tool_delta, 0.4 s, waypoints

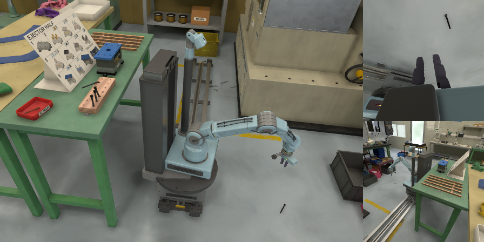R 707 1275 1174, 0 100 0, 53 0 -85, 18. Base. Camera 1597, 3 63 78, 100 -4 0

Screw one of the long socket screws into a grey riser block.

R483596610500500468500 B500500500
